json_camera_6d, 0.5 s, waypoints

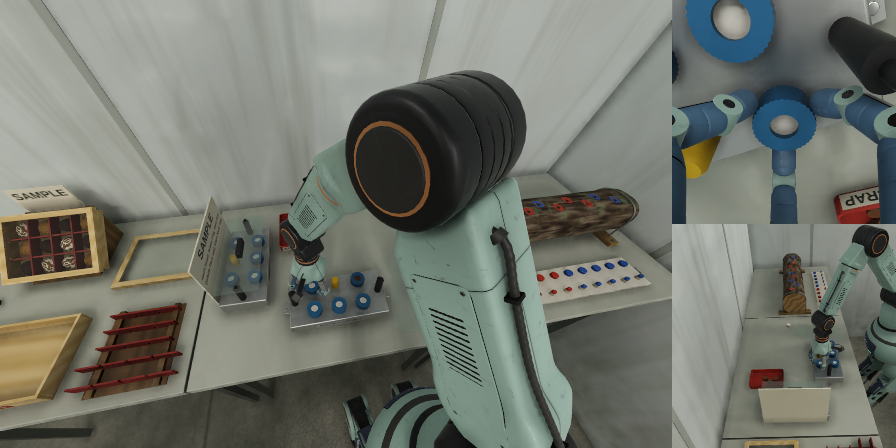R -70 178 685, 0 66 75, -74 -50 45, 40, tips 0 -28 146, 24 14 147, -24 14 147. Base. Camera 1519, 0 -66 -75
{"arm": {"position": [-0.070, 0.178, 0.685], "rotation": [-0.674, 0.554, -0.490, -0.739, -0.505, 0.446], "gripper": 0.040, "thumb": [0.000, -0.028, 0.146], "index": [0.024, 0.014, 0.147], "middle": [-0.024, 0.014, 0.147]}, "base": [0.000, 0.000, 0.000]}

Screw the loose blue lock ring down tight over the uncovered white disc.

{"arm": {"position": [-0.070, 0.178, 0.684], "rotation": [-0.954, -0.226, 0.195, 0.298, -0.714, 0.633], "gripper": 0.021, "thumb": [0.000, -0.017, 0.142], "index": [0.010, 0.006, 0.140], "middle": [-0.010, 0.005, 0.140]}, "base": [-0.001, 0.000, 0.000]}
